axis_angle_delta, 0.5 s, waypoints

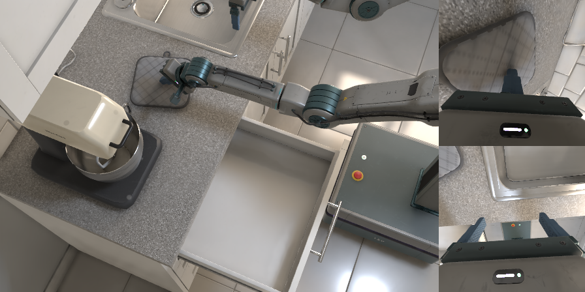R 720 14 1071, -1 0 -100, 0 -100 0, 110. L 891 256 936, 68 -6 -73, 73 -6 69, 0. Camera 342 924 2315, 20 -35 -92, -92 -40 -5

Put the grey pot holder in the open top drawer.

right position: 0.0 0.1 0.0; rotation: 0.12 -0.98 0.17 0.1
left position: -7.8 2.9 -0.4; rotation: 0.17 0.99 -0.01 0.6
